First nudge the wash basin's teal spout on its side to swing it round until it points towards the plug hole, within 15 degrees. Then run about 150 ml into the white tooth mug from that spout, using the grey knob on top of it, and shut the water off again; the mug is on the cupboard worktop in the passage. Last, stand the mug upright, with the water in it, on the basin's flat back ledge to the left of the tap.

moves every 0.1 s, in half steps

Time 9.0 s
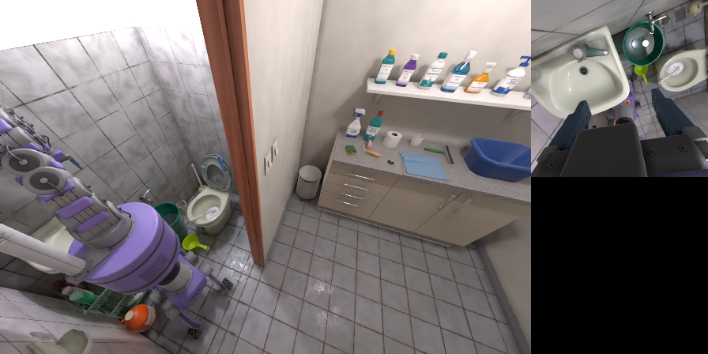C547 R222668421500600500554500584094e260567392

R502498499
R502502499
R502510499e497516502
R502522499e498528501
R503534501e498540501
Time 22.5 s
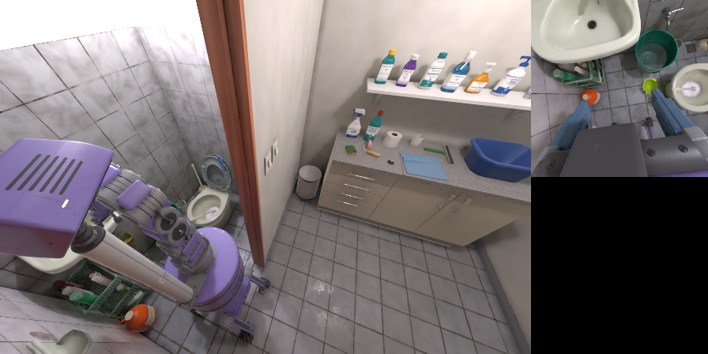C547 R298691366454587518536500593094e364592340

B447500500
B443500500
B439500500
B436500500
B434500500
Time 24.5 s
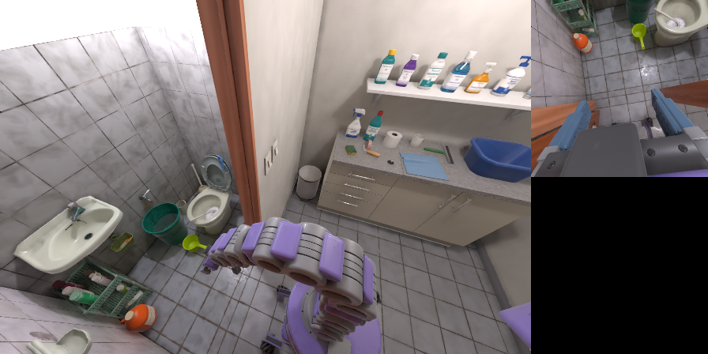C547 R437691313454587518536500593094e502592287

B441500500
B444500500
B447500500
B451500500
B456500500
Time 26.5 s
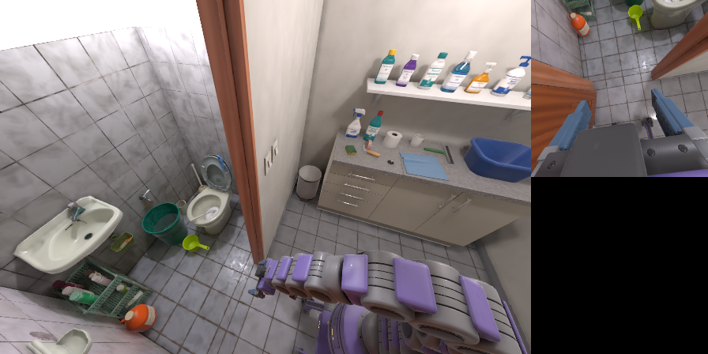C547 R483691295454587518536500593094e551592268

E573497
E598496
E621495
E640494
E656493
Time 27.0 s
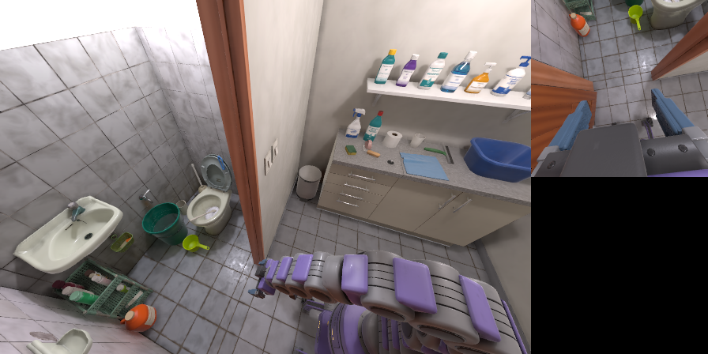C547 R483691295454587518536500593094e551592268

E669493
E677493
E680492
E679492
E673493
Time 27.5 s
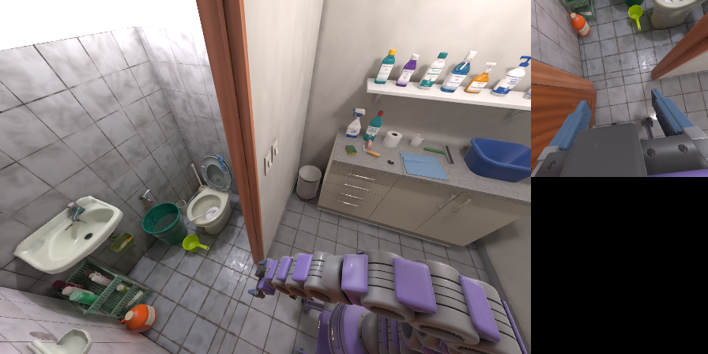C547 R483691295454587518536500593094e551592268

E663493
E649494
E631494
E609495
E584497
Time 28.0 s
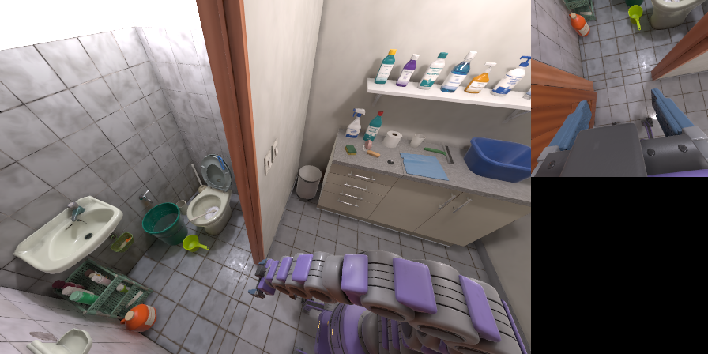C547 R483691295454587518536500593094e551592268

E558498
hold
hold
hold
hold
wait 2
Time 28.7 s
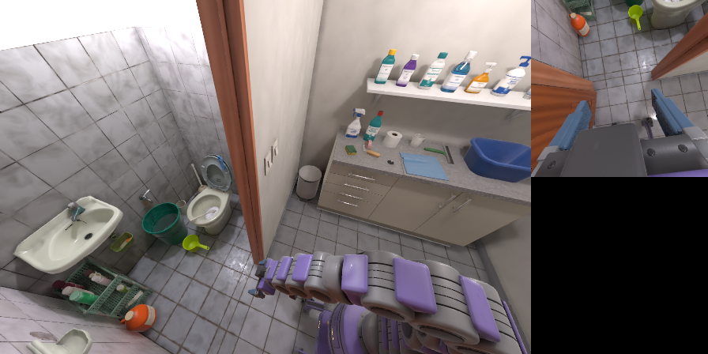C547 R483691295454587518536500593094e551592268

hold
hold
B501496496
B502491490
B503485483
B504479477
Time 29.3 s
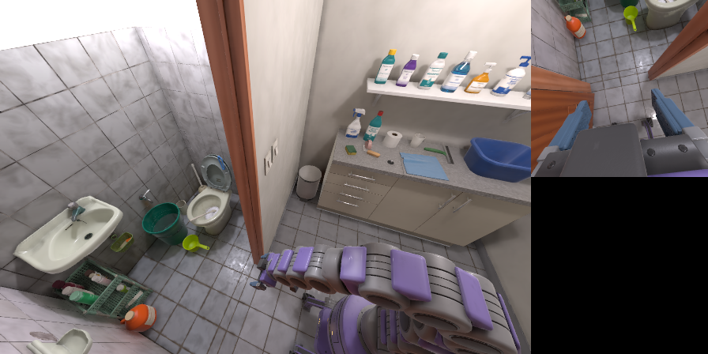C547 R485691303454587520540500592094e552592273

B506473471
B507468466
B507464460
B508459454
B509454449
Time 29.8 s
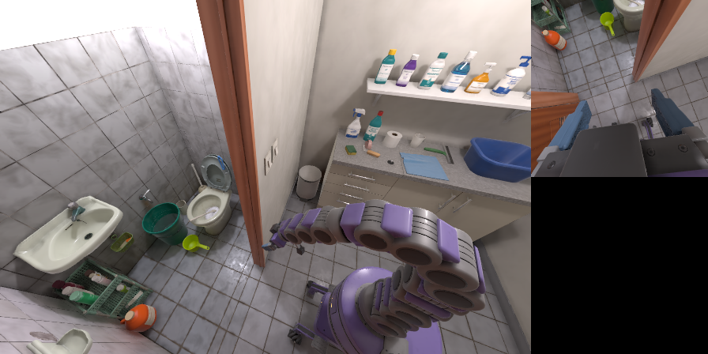C547 R497691335457587526551500586094e560592299

B510450444
B510446439
B510442435
B511438432
B511435429
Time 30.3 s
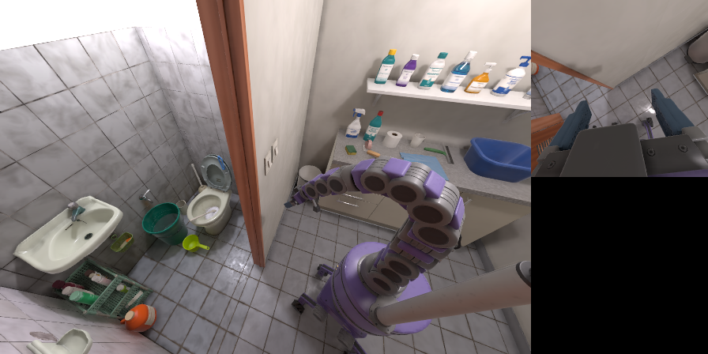C547 R528691388464587535570500572094e581592338

B511433426
B511431423
B512429422
B512428421
B512427419
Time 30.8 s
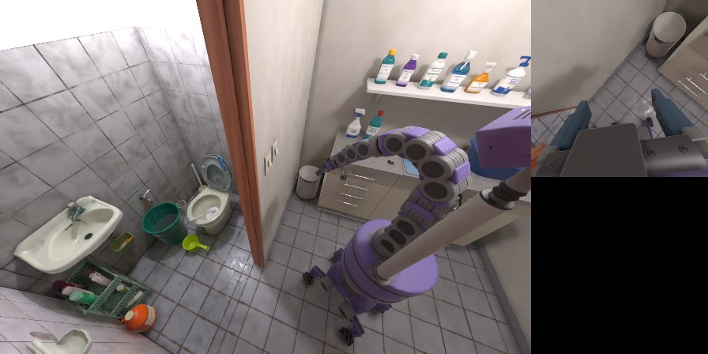C547 R588691445477587544589500546094e618592377

B512427418
B512427419
B512427420
B512428421
B511430422
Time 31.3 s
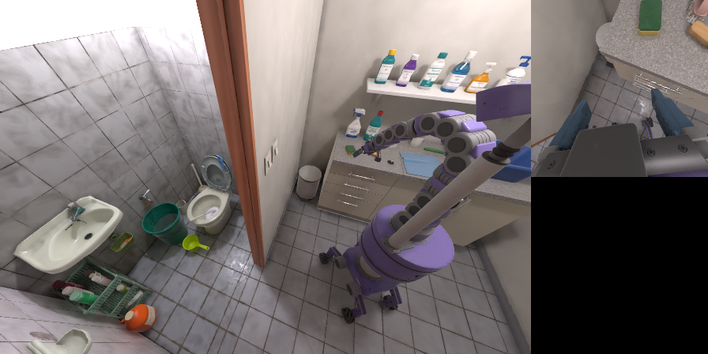C547 R660691480491587549598500518094e667592406

B511432424
B511434427
B511437431
B511440434
B510444437
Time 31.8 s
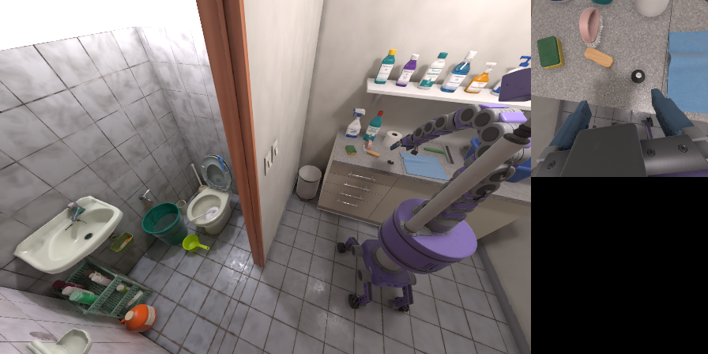C547 R728691491504587550600500491094e716592418

B509448442
B509452447
B509456452
B508461456
B506466462
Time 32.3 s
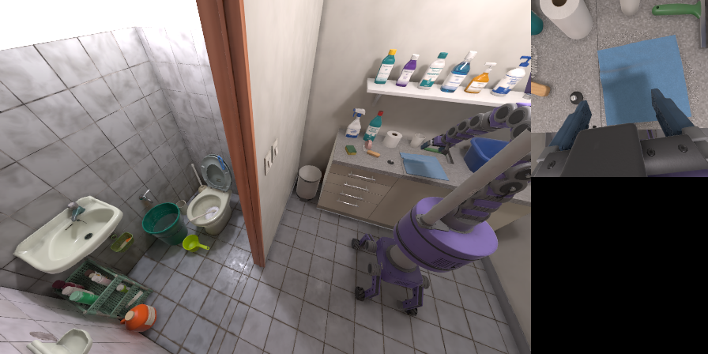C547 R777691487513587548596500473094e753592418

B505472468
B505477474
B504483480
B503488487
B502494493
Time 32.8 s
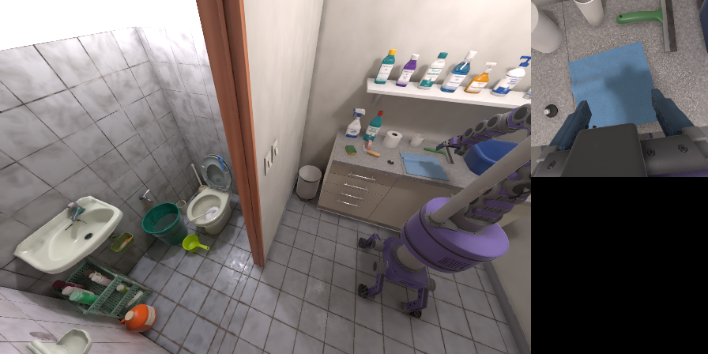C547 R797691483517587547594500465094e770592415

hold
hold
hold
hold
hold
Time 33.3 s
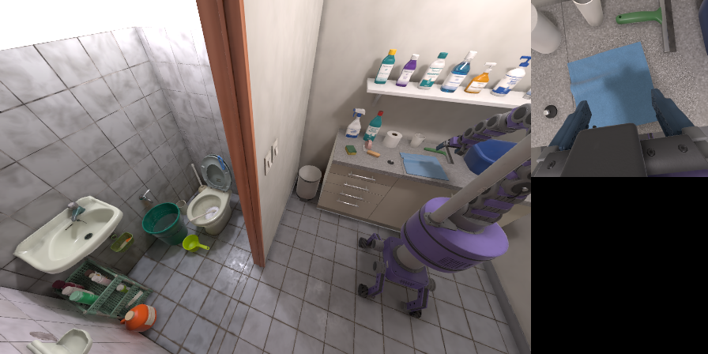C547 R797691483517587547594500465094e771592415

R500504513
R500514530500498500500
R502528557500496500500
R505536575500496500500
R505544588500496500500
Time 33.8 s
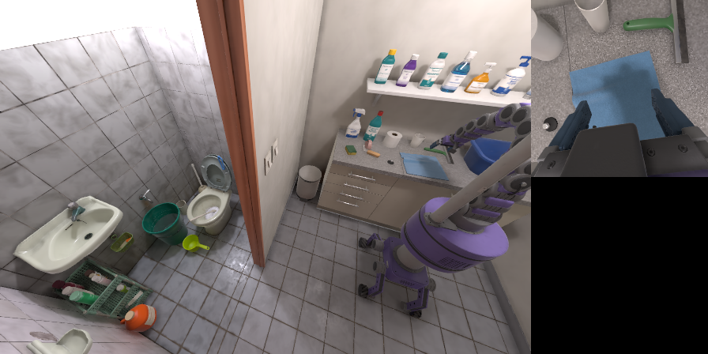C547 R797698497516587546594500467094e773597427

R505546592502494499500
R505546594502494499500
R510540595503494501500
R515534591
R521524586504498499500
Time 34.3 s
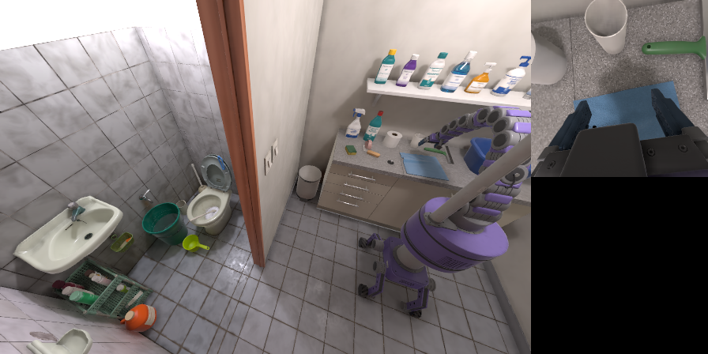C547 R800710523514587547596500471094e778611450

R522518581
R522518571
R518508555
R513504536
R507498514
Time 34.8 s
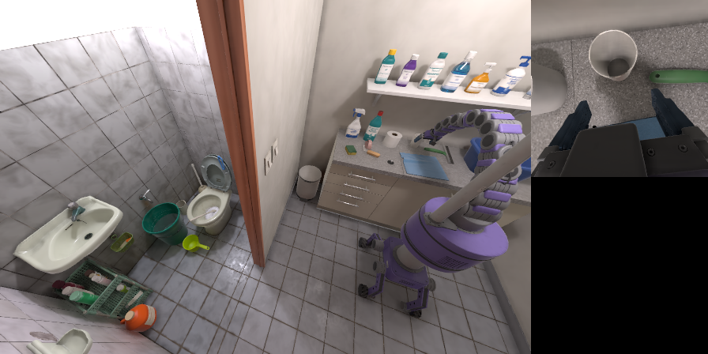C547 R804714538514587548596500472094e781621462

hold
R501496497
hold
R500498500
R504502509
R508508522
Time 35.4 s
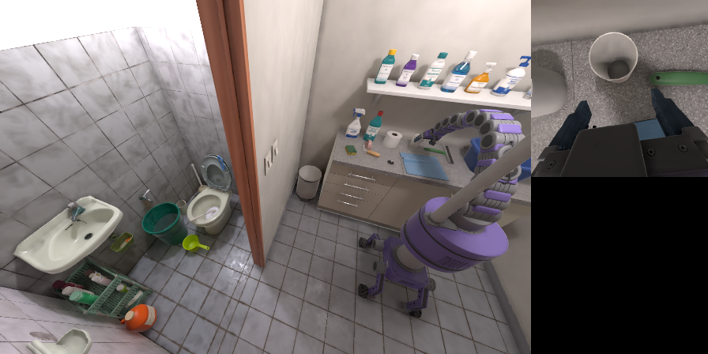C547 R804714539514587548596500472094e781622463

R514512537
R518514549
R520516552
R517518551
R516510548
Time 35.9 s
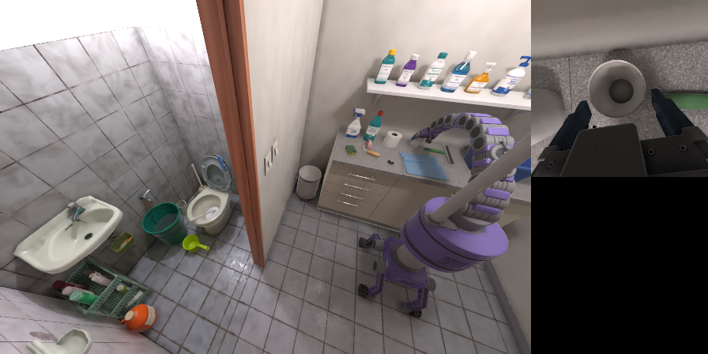C547 R808719553514587548596500472094e785633472

R512510538
R511502528
R506502517
R505498509
hold
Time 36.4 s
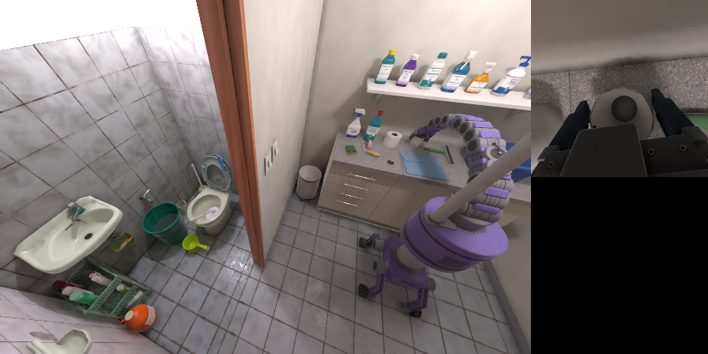C547 R810721560514587548596500472094e787640477

hold
hold
R501496497500500500497
hold
R501498497500500500497
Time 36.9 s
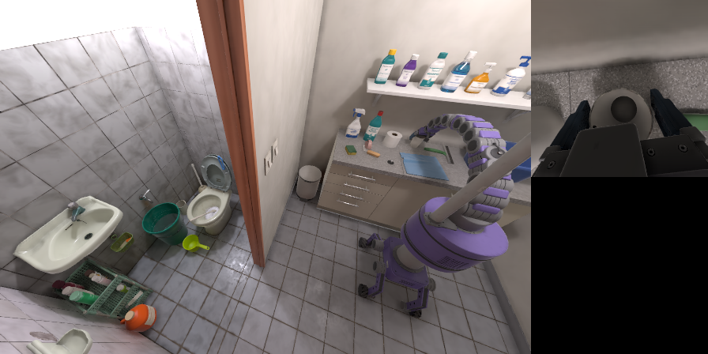C547 R810721560514587548596500472088e787640477

hold
R499496498500500500497
hold
R501496497500500500497
hold
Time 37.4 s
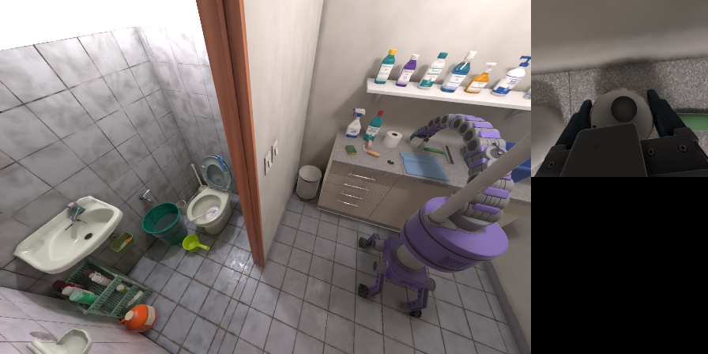C547 R810721560514587548596500472082e787640477

R501498497500500500497
hold
R499496498500500500497
hold
R501496497501500502497
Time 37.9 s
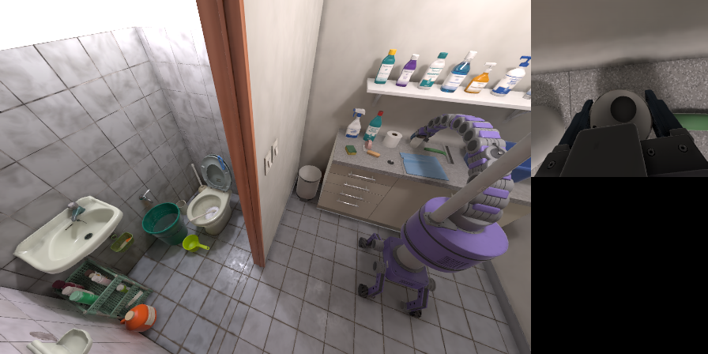C547 R810721560514587548596500472074e787640477

hold
R501498497500500500497
hold
R500496496
R500490494500500500497
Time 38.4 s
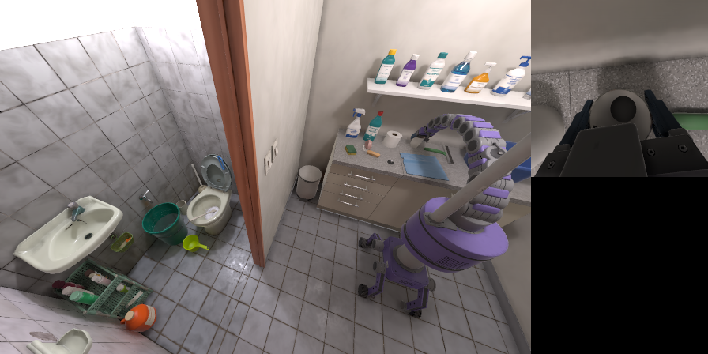C547 R810721559514587548596500472074e787639477

R498480490
R493470477
R489466459
R481470437
R475478417
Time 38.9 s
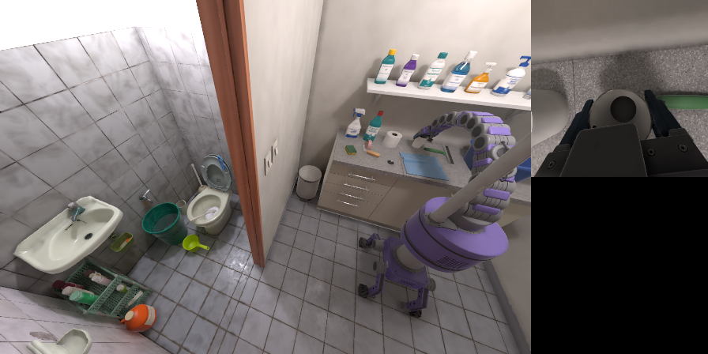C547 R807715549514587548596500472074e784629470

R471486404
R471490400
R472492402
R472492402
R474486403
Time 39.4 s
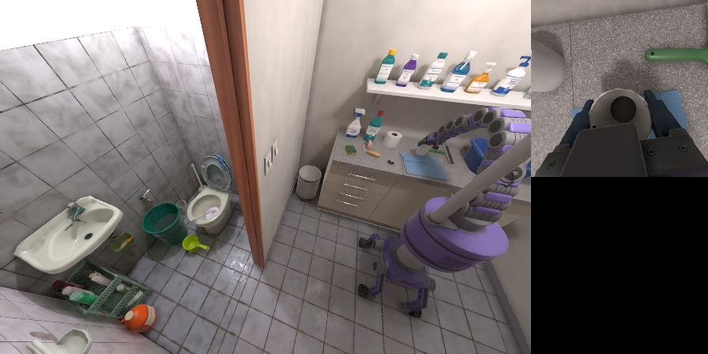C547 R799712523514586548596500472074e778615454

R479476403500502500500
R486466405498504501500
R494452410498504501500
R499444413499506503500
R502440414499506503500
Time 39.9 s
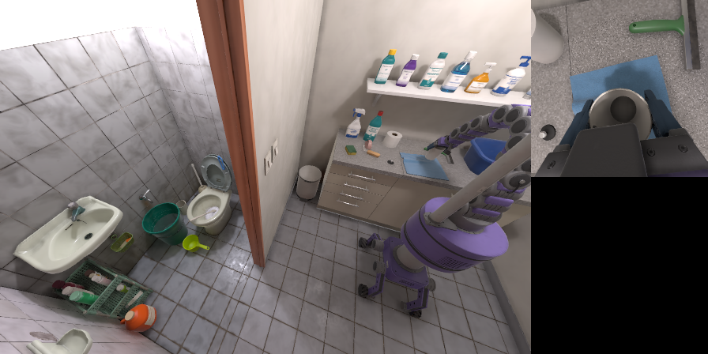C547 R797701498516586548595500468074e775602433

R503440418498506501500
R504446424499506498500
R502460442
R502472465498502501500
R503486484
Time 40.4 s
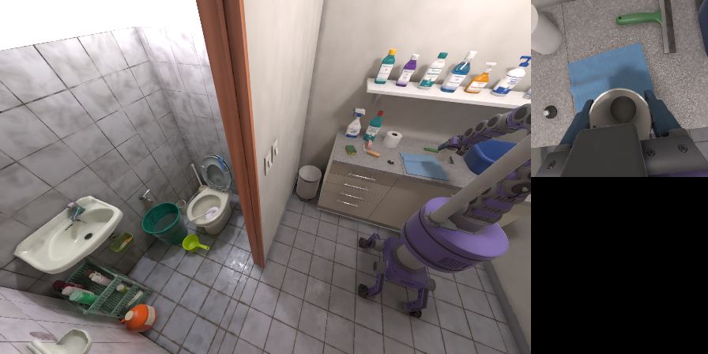C547 R797691483517587547594500465074e771592415

R502494493
hold
hold
hold
B499503503
B498508509
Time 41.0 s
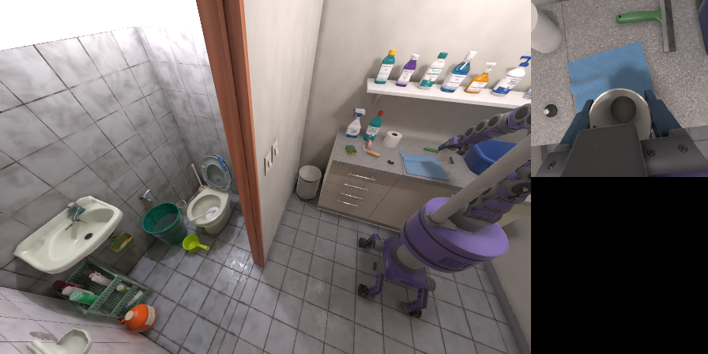C547 R796691483517587547594500466074e771592415

B497514516
B496520522
B494525528
B492530534
B490535540
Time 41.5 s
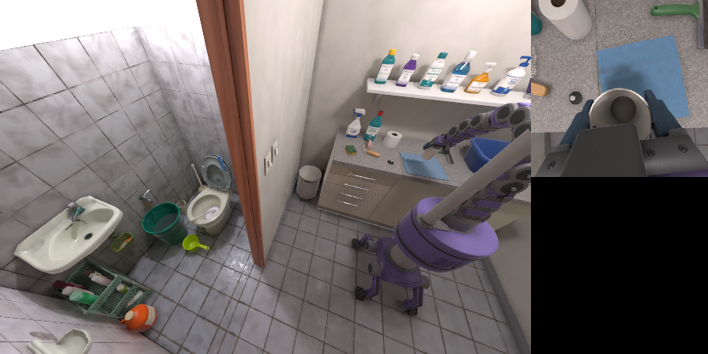C547 R770691488512587548597500475074e753592418

B489540546
B487544551
B486548556
B485552560
B484556565
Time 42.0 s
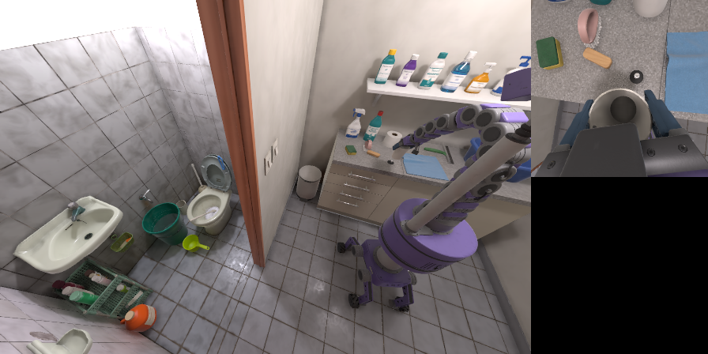C547 R723691490503587550600500493074e716592418

B482560569
B481563572
B480565575
B479566577
B479568579
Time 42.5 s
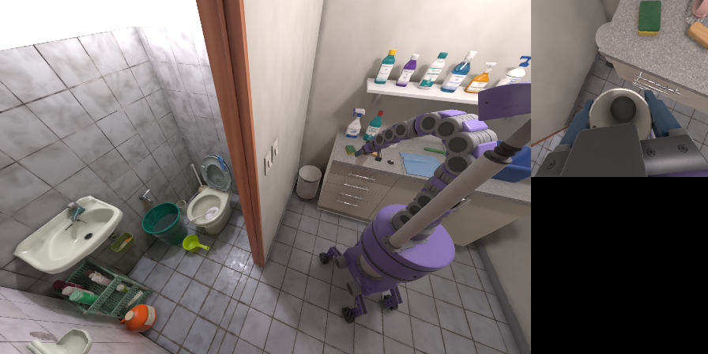C547 R646691475488587548597500524074e667592406

B478569581
B478571582
R501496496502500501500 B478571583
R499496497 B478571583
B478570582
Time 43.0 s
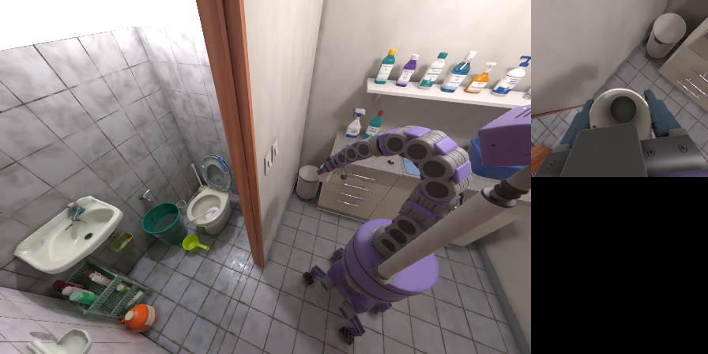C547 R575691436474587543585500552074e617592377

B478569580
B478568579
B479567577
B480564574
B481561571
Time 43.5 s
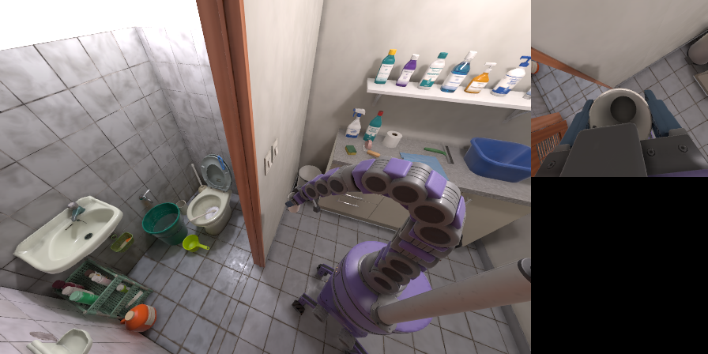C547 R523691381463587534567500575074e580592336

B483558568
B484555564
B485552560
B486548555
B488543550
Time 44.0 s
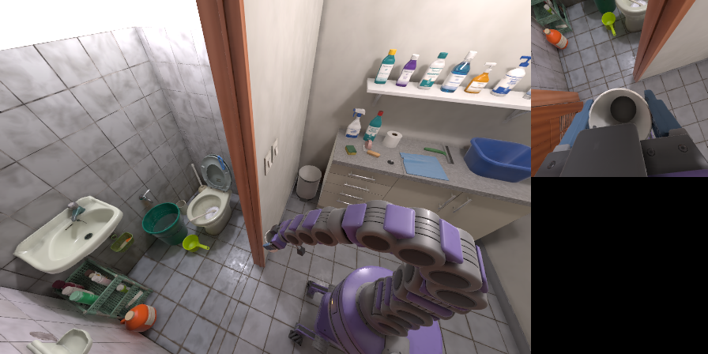C547 R495691329456587524548500588074e561592298

B489539545
B491534539
B492529533
B494523527
B495518521
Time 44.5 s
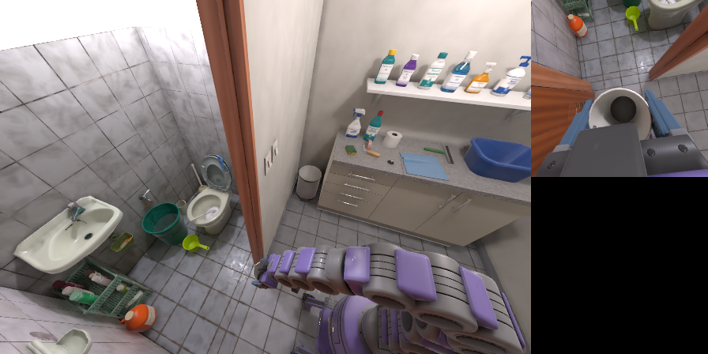C547 R485691298453586518536500593074e553592273

B497512514
B498507508
hold
hold
hold
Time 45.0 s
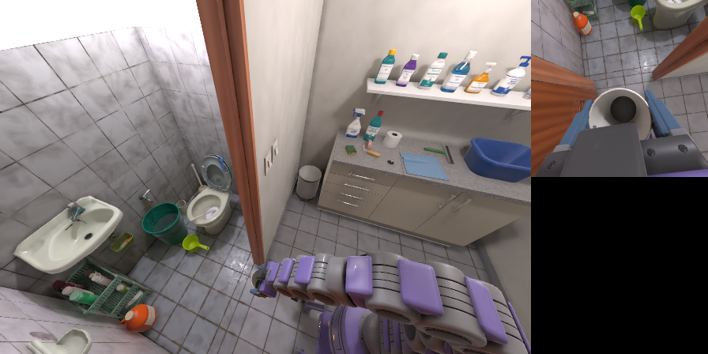C547 R484691293453586517534500594074e552592268

hold
hold
hold
B502500500
B506500500
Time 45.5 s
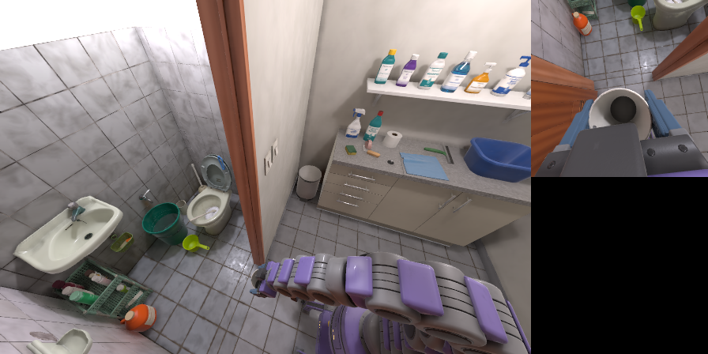C547 R483691293453586517534500594074e552592267

B511500500
B516499500
B521499500
B526500500
B531500499
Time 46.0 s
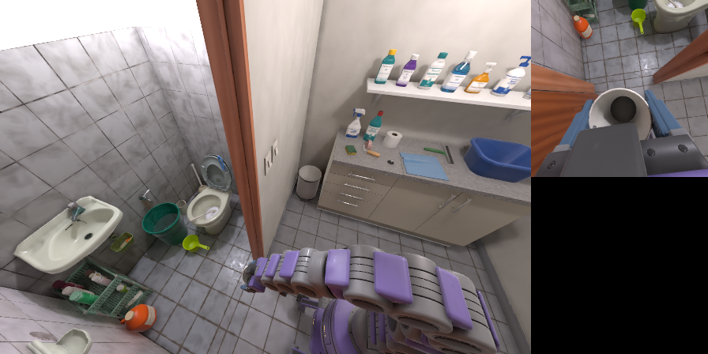C547 R473691297453586517534500594074e543592271

B535500499
B539500500
B543500500
B547499500
B551499499
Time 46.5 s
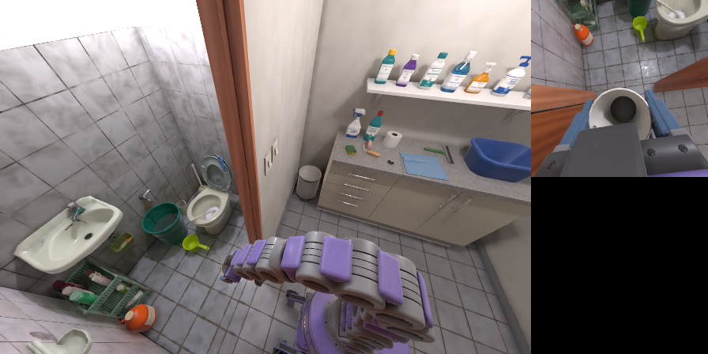C547 R452691305453586517534500594074e523592278

B554500499
B557500499
B561500500
B564499500
B566499499
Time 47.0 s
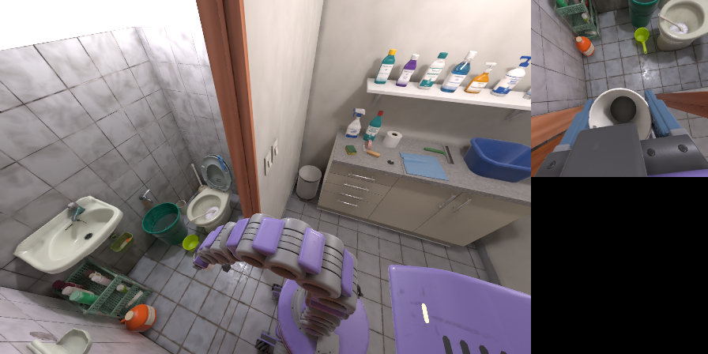C547 R421691317453586517534500594074e493592290

B568499499
B570500499
B572500499
B573500499
B574499500
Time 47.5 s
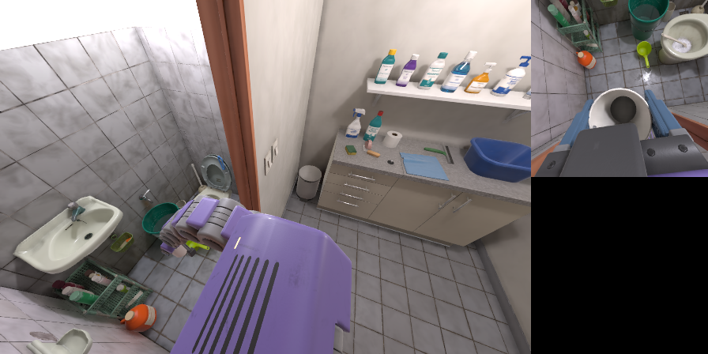C547 R385691331453586518535500594074e457592303

B575499500
B576499499
B576500499
B575500499
B574499499
